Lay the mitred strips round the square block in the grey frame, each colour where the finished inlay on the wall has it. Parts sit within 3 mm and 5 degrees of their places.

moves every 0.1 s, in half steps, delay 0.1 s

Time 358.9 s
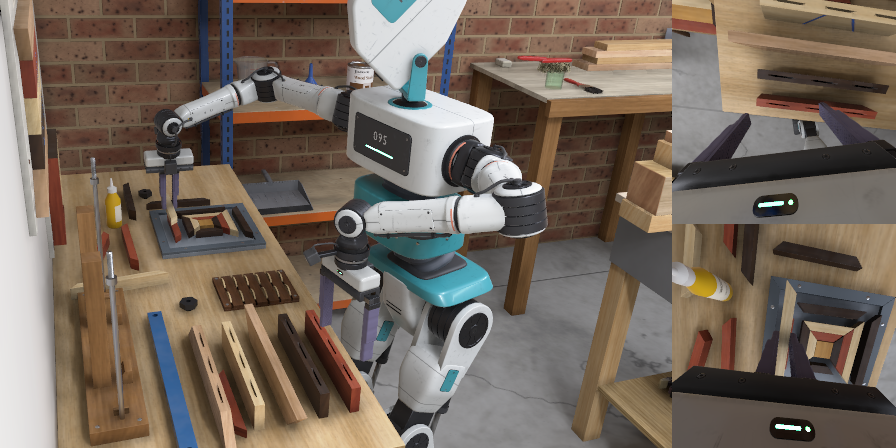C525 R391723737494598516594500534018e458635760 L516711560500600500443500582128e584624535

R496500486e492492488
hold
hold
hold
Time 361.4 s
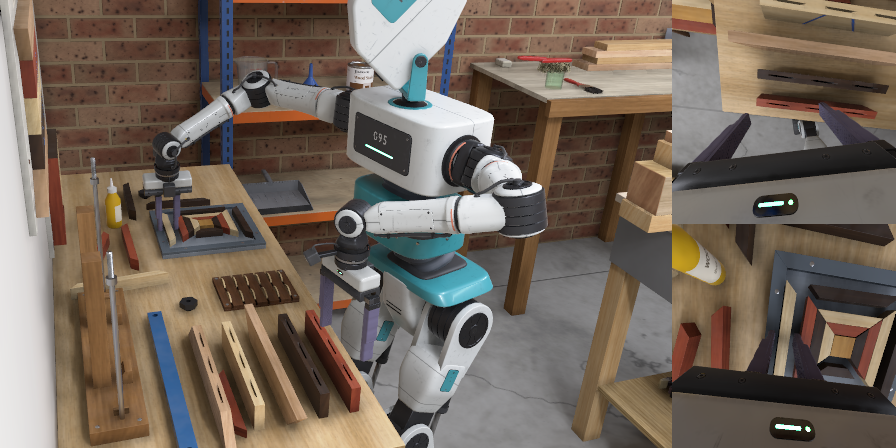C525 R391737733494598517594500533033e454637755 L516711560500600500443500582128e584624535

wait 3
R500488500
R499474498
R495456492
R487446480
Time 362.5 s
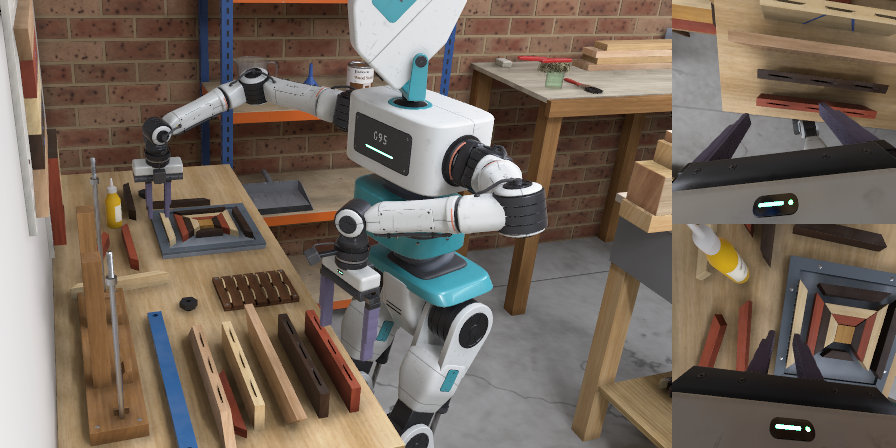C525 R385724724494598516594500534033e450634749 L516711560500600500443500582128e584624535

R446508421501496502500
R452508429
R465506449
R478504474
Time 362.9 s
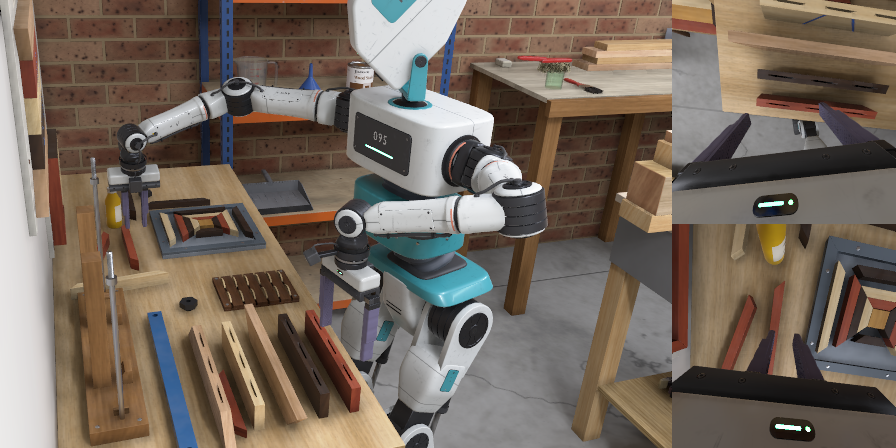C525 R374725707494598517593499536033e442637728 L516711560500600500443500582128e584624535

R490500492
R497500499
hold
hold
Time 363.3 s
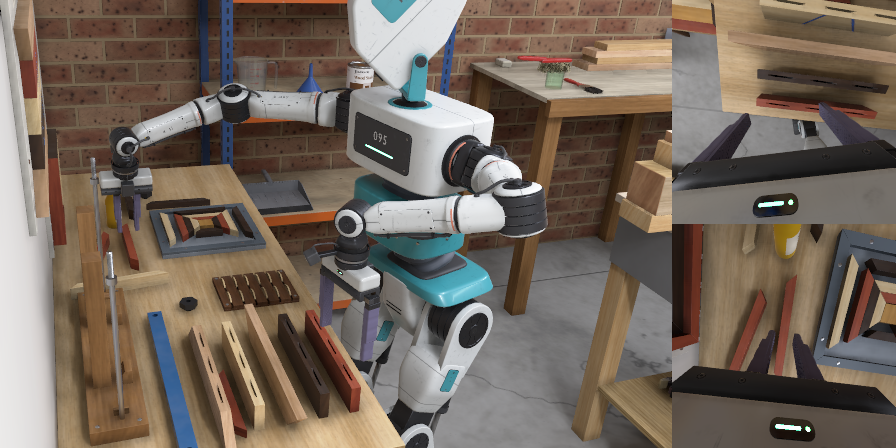C525 R371725703494598517593500536033e441638722 L516711560500600500443500582128e584624535

R498512501
R499528503
R499540503
R499542506
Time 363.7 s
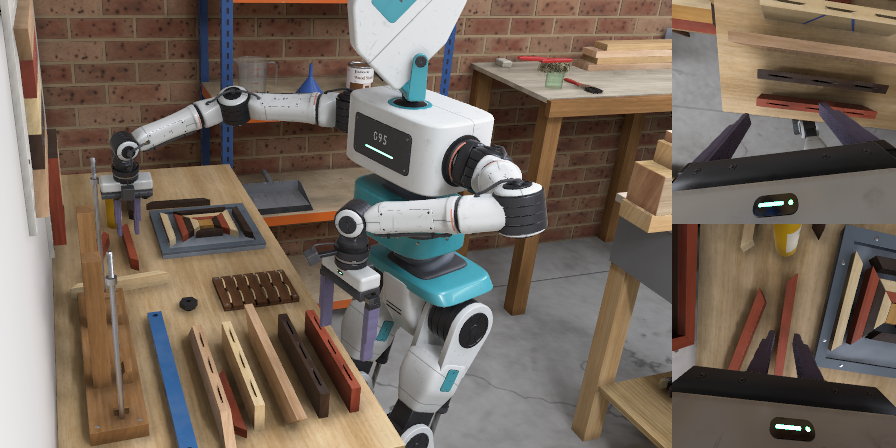C525 R371730704494598517593500536033e441641721 L516711560500600500443500582128e584624535

R499536506
R498526504500500500466
R498514501
R500506500
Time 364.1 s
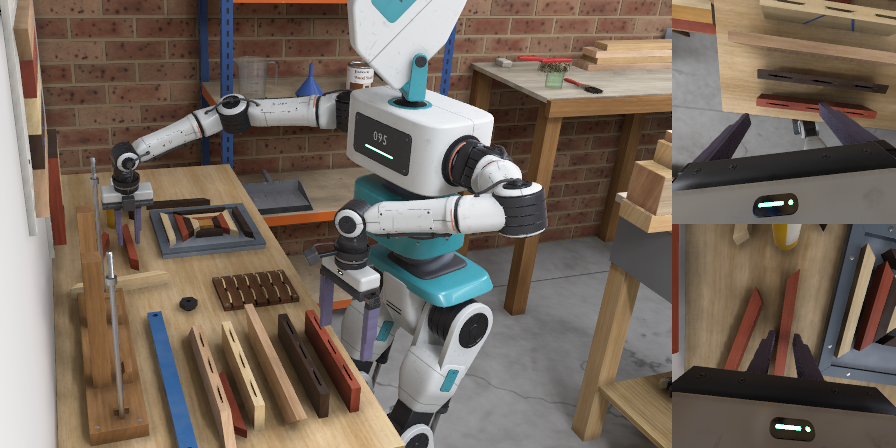C525 R370736705494598517593500536033e441645719 L516711560500600500443500582128e584624535

hold
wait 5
R501502502
hold
hold
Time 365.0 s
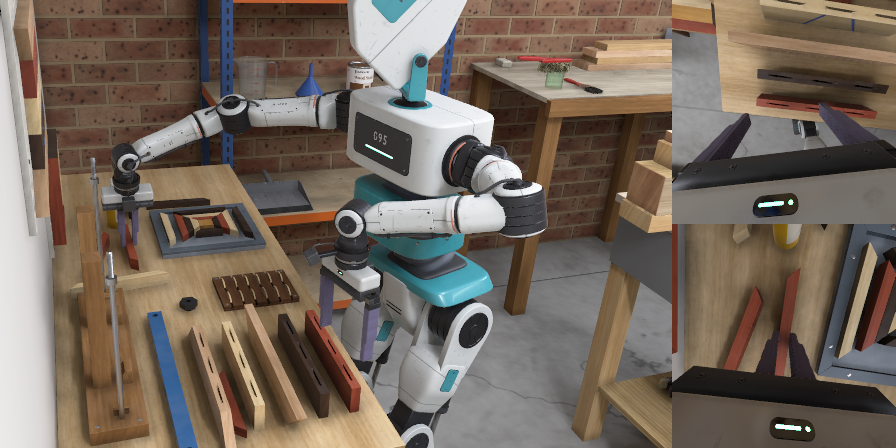C525 R370736705493598516593500536019e441645719 L516711560500600500443500582128e584624535

R501490502
R502474503
R508454505
R522440512
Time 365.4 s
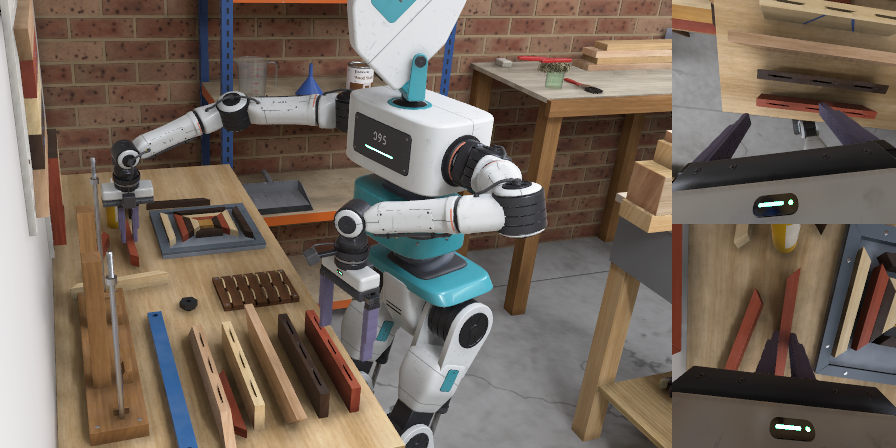C525 R371733705494598517593500536019e441643721 L516711560500600500443500582128e584624535

R547440529
R573448546
R586470556
R592488557
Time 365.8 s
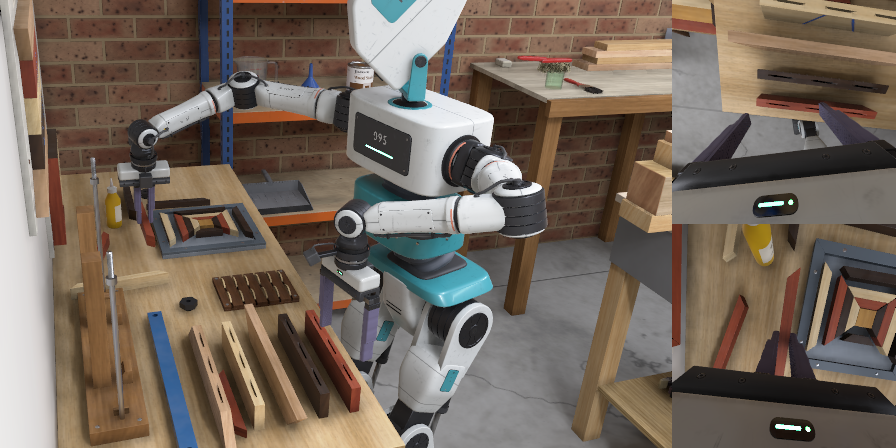C525 R383721713493598517593501536019e446634739 L516711560500600500443500582128e584624535

R594498556
R595500558499502498500
R593500559
R593500559501502497500
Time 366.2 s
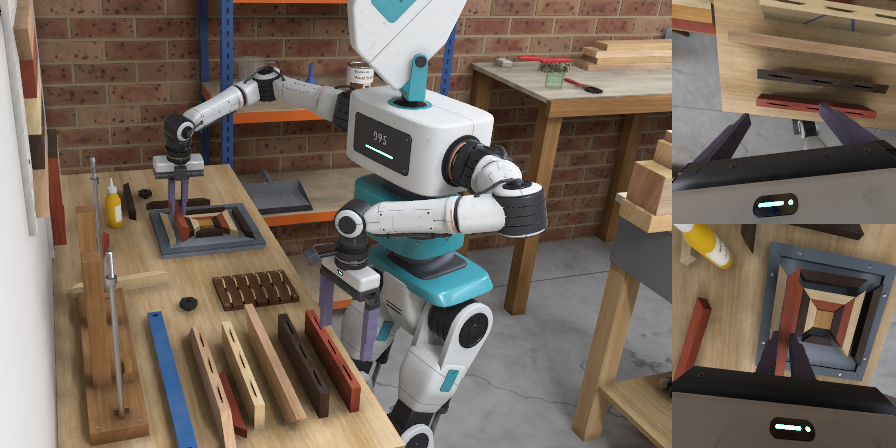C525 R403720725493598516594501535019e459635762 L516711560500600500443500582128e584624535

R593500559
R593502559e595532562
R593500559
R592500557
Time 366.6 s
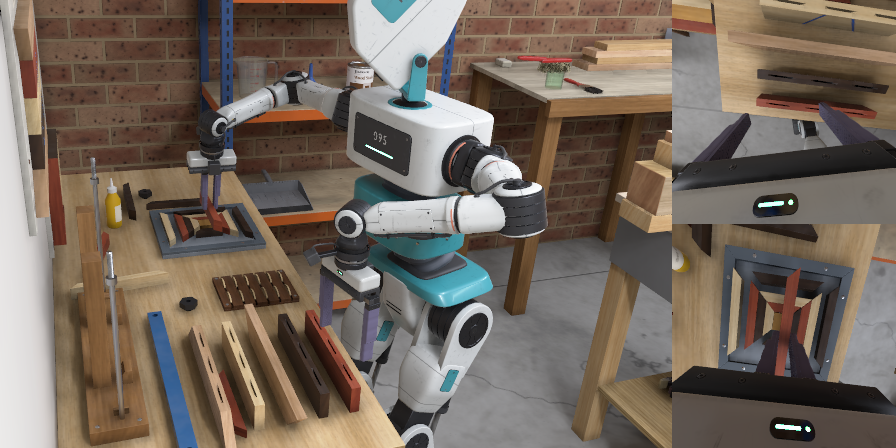C525 R424720738493598516594501535019e479640777 L516711560500600500443500582128e584624535

R587500558501502497500
R579500551e601520527
R556500535
R531500518
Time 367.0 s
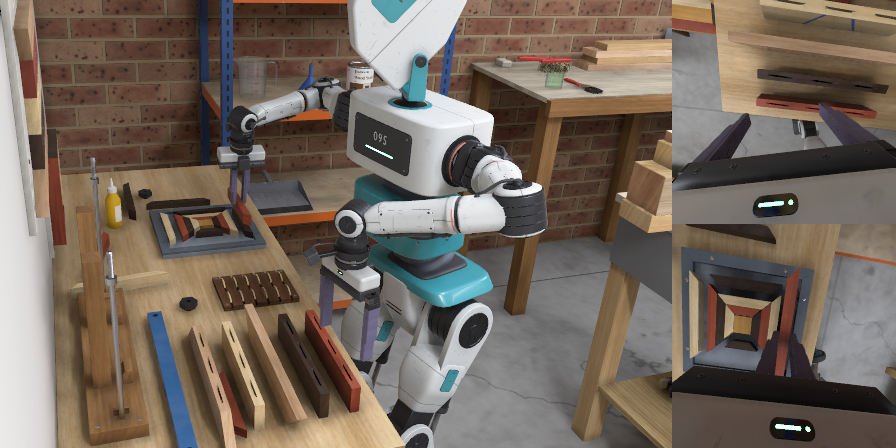C525 R442720750494599516594500534019e502646786 L516711560500600500443500582128e584624535

R512500507
R504500502
hold
hold
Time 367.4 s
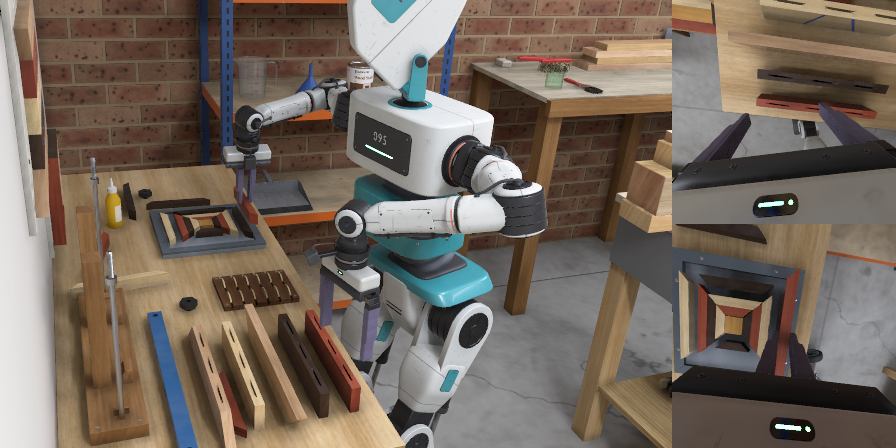C525 R445721751494598516594500534019e507646787 L516711560500600500443500582128e584624535

hold
hold
hold
R499498498
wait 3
R515512505
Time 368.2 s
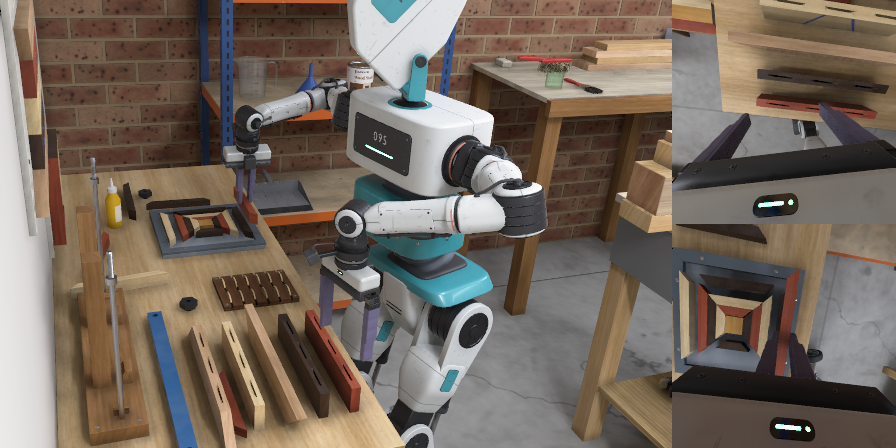C525 R444720751494598516594500534019e507646787 L516711560500600500443500582128e584624535

R530528509
R524540508
R507544503e502508499
R489532498e484506498
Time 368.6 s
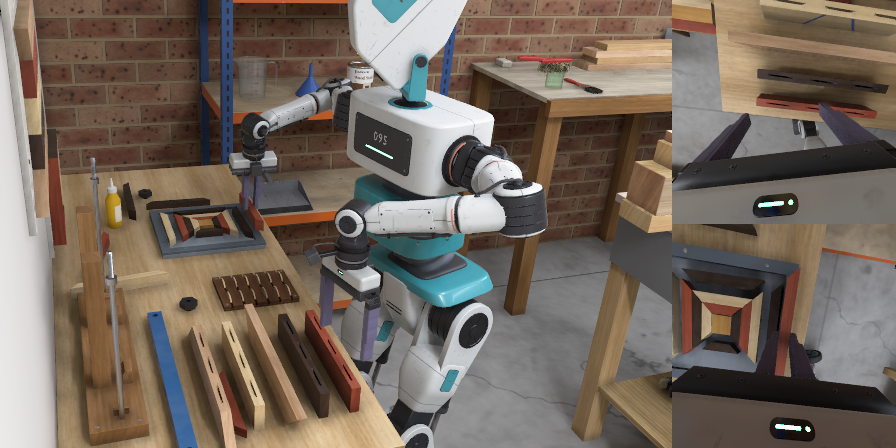C525 R449727753494598516594500534019e511646787 L516711560500600500443500582128e584624535

R477516491
R476504489501500502500
R477500491
R484500494498500501500
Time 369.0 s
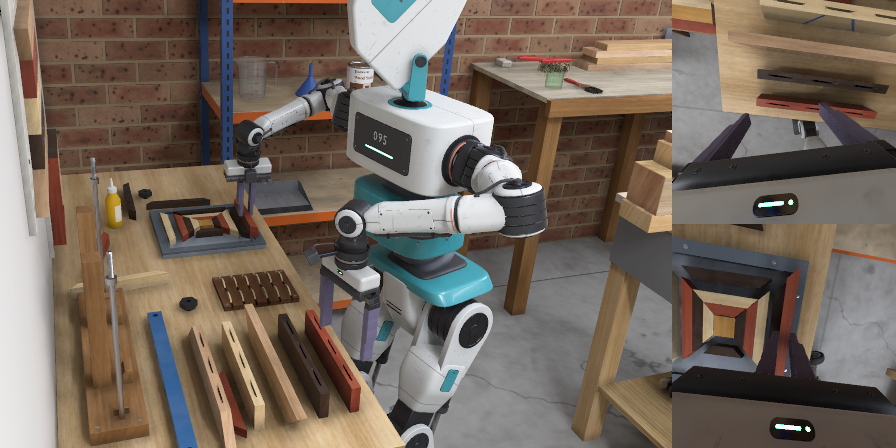C525 R444731751494598517594500534019e504646786 L516711560500600500443500582128e584624535

R492500495497500499500
R497502499497500499500
R498504501497500499500
R498506504497500499500
